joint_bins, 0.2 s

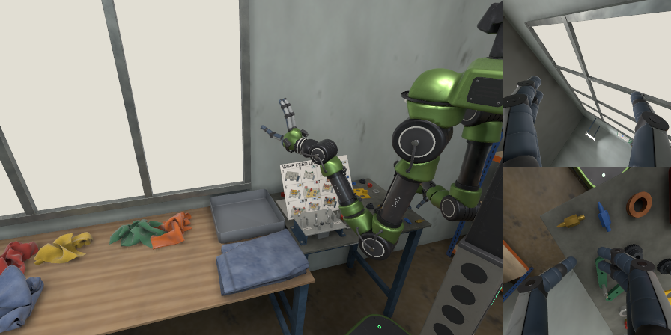R joints 35 -15 111 -38 -96 -91, 274 -435 71, 3 2 -100, 62 78 3, 30, tips 0 -24 145, 12 23 147, -12 23 147. L joints 13 0 144 1 -55 0, 561 325 631, 77 16 62, 60 13 -79, 126, tips 0 75 145, 12 -74 147, -12 -74 147. Torso joints 729. Base. Camera -204 971 924, 73 -52 -45, -58 -81 -1

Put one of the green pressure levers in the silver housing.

126 130 131 128 124 125 62 128 128 128 128 128 128 128 128 128 128 128 128 128 128 128 255 128 128 128 128 128 128 128 128 128 128 128 128 128
